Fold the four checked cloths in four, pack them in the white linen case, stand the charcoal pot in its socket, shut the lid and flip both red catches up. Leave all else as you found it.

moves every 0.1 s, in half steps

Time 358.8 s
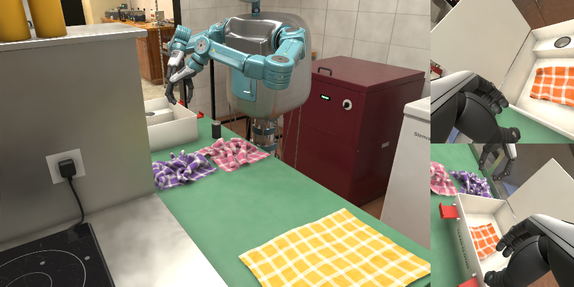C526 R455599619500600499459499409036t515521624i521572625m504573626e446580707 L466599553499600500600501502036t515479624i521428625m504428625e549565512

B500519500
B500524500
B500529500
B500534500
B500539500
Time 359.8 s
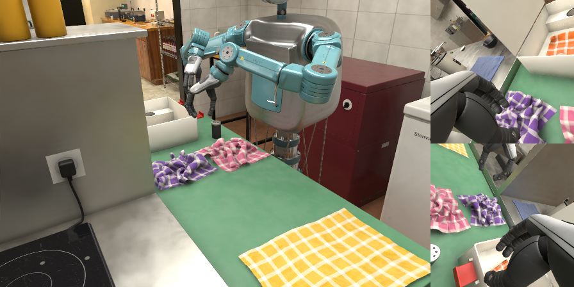C526 R477599581500600499460499409036t515521624i521572625m504573626e467580671 L489599515499600500600501502036t515479624i521428625m504428625e571565476

B500562500
B500564500
B500566500
B500568500
B499570500
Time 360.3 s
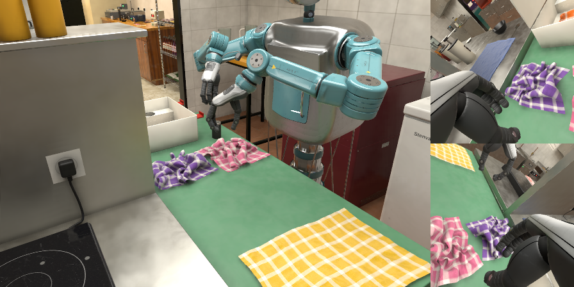C526 R497599550500600499460499409036t515521624i521572625m504573626e486580640 L508600483499600500600501502036t515479624i521428625m504428625e589565445

B499571501
B500572501
B500573500
B500573500
B500572500
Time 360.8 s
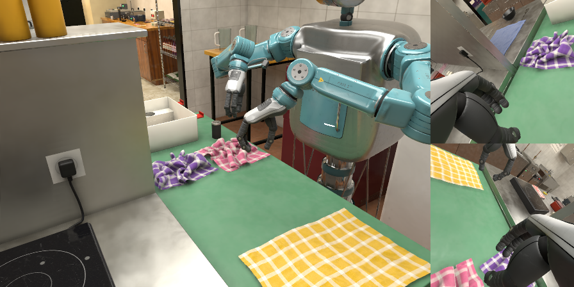C526 R518599515500600499460499408036t515521624i521572625m504573626e507580606 L529600449499600500600501502036t515479624i521428625m504428625e611565411

B500571500
B500570500
B500568501
B500566501
B500564500
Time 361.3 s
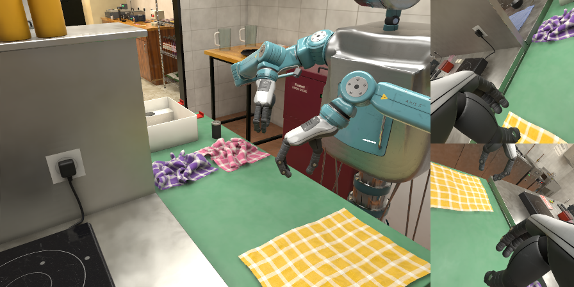C526 R538599482500600499460499408036t515521624i521572625m504573626e527580573 L549600416499600500600501502036t515479624i521428625m504428625e631565378

B500561500
B500558500
B500555500
B500551500
B500547500
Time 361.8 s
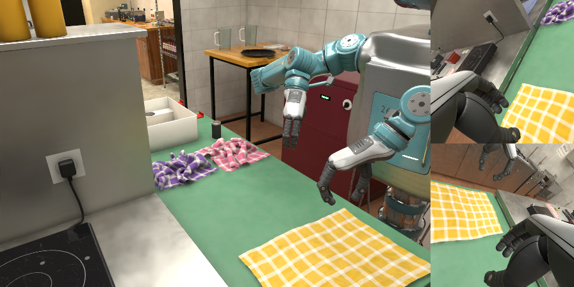C526 R554599456500600499460499408036t515521624i521572625m504573626e543580546 L565600390499600501600501502036t515479624i521428625m504428625e648565351

B500542500
B500538500
B500533501
B500528501
B500523500
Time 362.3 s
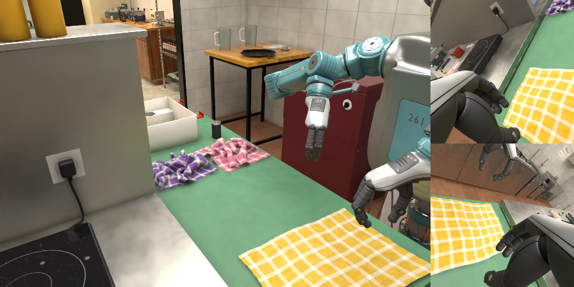C526 R564599440500600499460499408036t515521624i521572625m504573626e554580528 L575600373499600501600501503036t515479624i521428625m504428625e658565334

B500518500
B500513500
B500508500
hold
hold
